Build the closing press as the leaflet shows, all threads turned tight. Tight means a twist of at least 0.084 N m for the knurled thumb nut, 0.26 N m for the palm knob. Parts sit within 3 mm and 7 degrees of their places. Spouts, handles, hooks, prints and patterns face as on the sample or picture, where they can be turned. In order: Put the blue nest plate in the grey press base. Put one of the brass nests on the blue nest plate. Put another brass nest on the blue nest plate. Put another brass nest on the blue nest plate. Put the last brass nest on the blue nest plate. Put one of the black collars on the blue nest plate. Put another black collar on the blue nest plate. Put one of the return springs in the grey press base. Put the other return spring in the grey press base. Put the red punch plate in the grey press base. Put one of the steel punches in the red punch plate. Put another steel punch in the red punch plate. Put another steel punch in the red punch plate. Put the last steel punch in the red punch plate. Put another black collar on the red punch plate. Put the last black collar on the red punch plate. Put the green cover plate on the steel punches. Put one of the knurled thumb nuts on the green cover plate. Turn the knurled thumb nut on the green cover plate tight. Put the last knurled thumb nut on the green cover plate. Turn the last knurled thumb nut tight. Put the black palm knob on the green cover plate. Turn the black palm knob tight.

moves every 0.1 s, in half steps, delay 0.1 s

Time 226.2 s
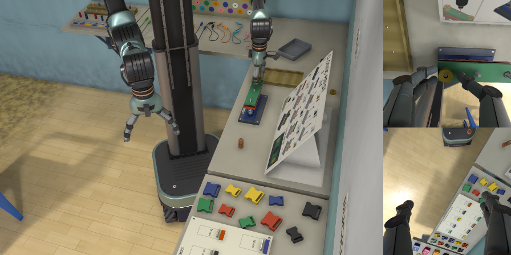C543 R454694458500600500598500519126t500425646i512574647m488574647e434658532 L549744587500600500466500406033t500525645i512475646m488475647e551665663

Lt500496500i500504500m500505500
Lt500496500i500504500m500505500
Lt500496500i500504500m500505500
Lt500496500i500504500m500500499
Lt500496500i500504500
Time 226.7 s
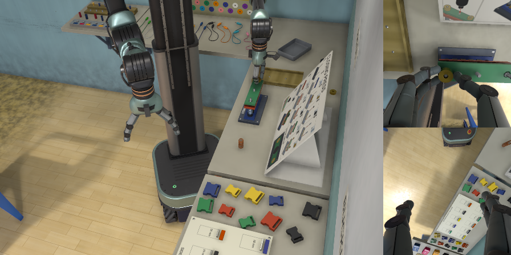C543 R454694458500600500598500519126t500425646i512574647m488574647e434658532 L549744587500600500466500406022t500520645i512480646m488480647e551665663

Lt500501500i500504500m500499499
Lt500493497i500505498m500508498
Lt500487495i500509497m500513497
Lt500490496i500506497m500509498
Lt500489496i500508497m500509498
Lt500487495i500509497m500511497
Li500510496m500512496
Lt500486495
